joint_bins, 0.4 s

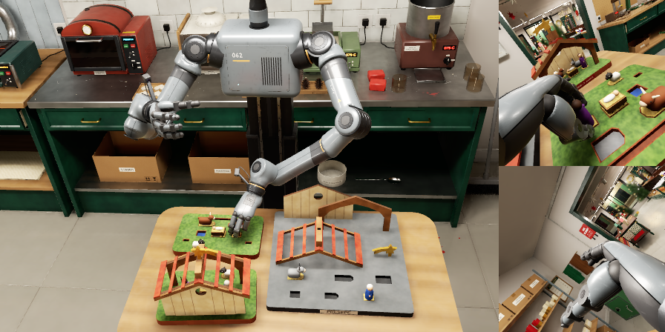R joints 27 31 0 99 -85 35 -137, 614 -105 603, 12 98 17, 98 -15 13, 96, tips 17 -13 122, 29 106 123, 6 107 125, -18 107 121. L joints 56 34 -110 97 -16 -54 133, 474 -48 54, 16 -28 -95, -97 14 -21, 37, tips 17 -20 124, 26 -73 125, 6 -73 125, -13 -40 65. Torso joints 869. Base. Camera 1660 284 1251, -78 -18 -60, -17 98 -7

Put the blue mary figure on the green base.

128 128 128 128 128 128 128 255 128 128 128 128 128 128 128 128 128 128 128 128 136 153 133 151 141 128 122 99 128 128 128 128 128 128 128 128 128 128 128 128 128 128 128 128
